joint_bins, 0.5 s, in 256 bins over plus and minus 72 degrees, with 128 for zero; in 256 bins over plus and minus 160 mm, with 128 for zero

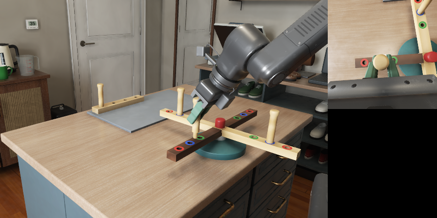R joints -26 14 121 -46 27 -103, 462 77 135, 52 -11 -85, -22 -98 0, 18. Torso joints 487. Base. Camera 205 718 397, 45 -83 -33, -87 -49 3

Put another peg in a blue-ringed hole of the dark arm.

126 132 126 123 127 135 0 128 128 128 128
